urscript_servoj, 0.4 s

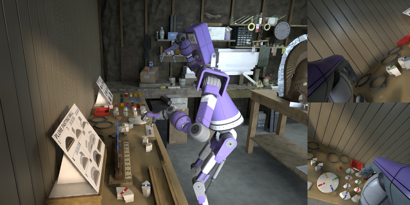R joints 128 81 -48 111 -84 113 -149, 338 -370 534, 1 0 -100, 100 0 1, 96, tips 15 -12 123, 21 106 124, 4 106 125, -13 107 122. L joints 32 41 -48 127 -21 -59 63, 473 101 136, 54 -8 -84, -83 12 -54, 22, tips 16 -21 107, 17 -73 108, 7 -43 74, -10 -40 66. Torso joints 481. Base. Camera 272 1591 737, 9 -96 -28, -100 -10 1
servoj([2.2274, 1.4080, -0.8359, 1.9454, -1.4658, 1.9644, -2.5997]) # right
rq_move(0) # right
set_thumb([0.015, -0.012, 0.123]) # right
set_index([0.021, 0.106, 0.124]) # right
set_middle([0.004, 0.106, 0.125]) # right
set_ring([-0.013, 0.107, 0.122]) # right
servoj([0.5627, 0.7122, -0.8320, 2.2197, -0.3695, -1.0224, 1.0952]) # left
rq_move(197) # left
set_thumb([0.016, -0.021, 0.107]) # left
set_index([0.017, -0.073, 0.108]) # left
set_middle([0.007, -0.043, 0.074]) # left
set_ring([-0.010, -0.040, 0.066]) # left
set_torso([0.481])
set_base([0.000, 0.000, 0.0000])

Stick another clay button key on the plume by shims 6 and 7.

servoj([2.2288, 1.4074, -0.8349, 1.9440, -1.4653, 1.9654, -2.5999]) # right
servoj([0.7883, 0.6520, -0.9954, 2.1966, -0.1109, -1.1257, 0.8063]) # left
rq_move(196) # left
set_base([0.000, 0.000, -0.0002])
